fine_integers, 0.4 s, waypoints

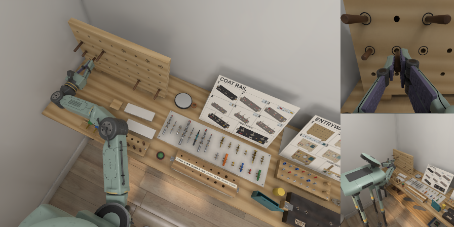R 810 523 180, 100 1 -1, 1 -100 0, 9. Base. Camera 358 -109 1100, 39 12 -92, 43 -90 7
81004,52310,18034,-22317,-68,-22035,867,0,0,0

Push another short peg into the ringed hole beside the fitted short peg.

81119,52533,18006,-22172,-177,-22095,0,3,0,0
